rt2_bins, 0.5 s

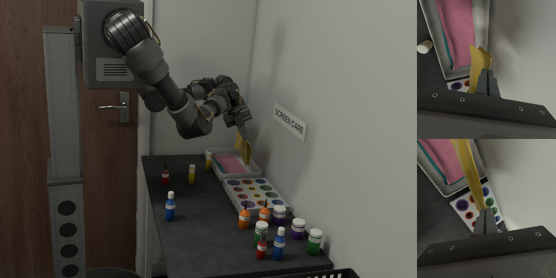R 603 -14 234, 42 -13 -90, 86 -26 44, 2. L 652 149 233, 42 -13 -90, 86 -27 44, 2. Base. Camera -125 -1437 797, 35 87 -34, 94 -34 7

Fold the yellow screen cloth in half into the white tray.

0 128 128 128 128 128 128 254 128 128 128 128 128 128 255 128 128 139
